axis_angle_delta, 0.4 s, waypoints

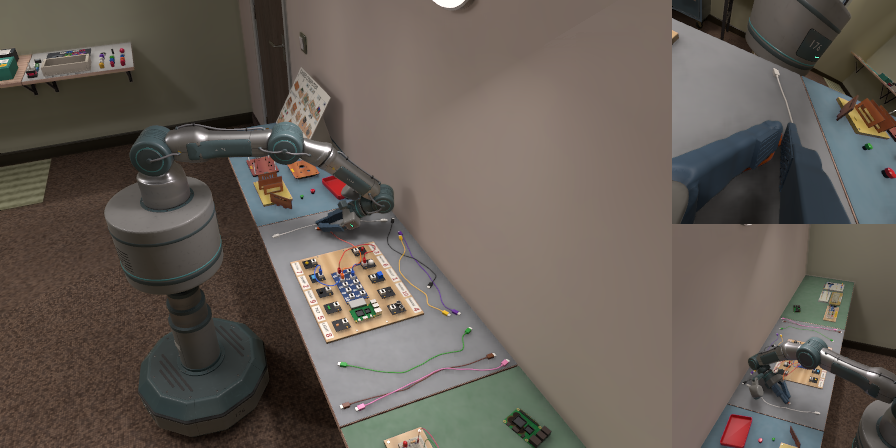R 427 -312 20, -56 67 -48, 64 72 26, 5. Base. Camera -499 -1428 1063, 54 60 -58, 73 -68 -3

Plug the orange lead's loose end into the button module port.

position: 0.4 -0.4 1.8; rotation: 0.04 0.11 0.99 0.5; gripper: 0.7
base: 0.0 0.0 0.0
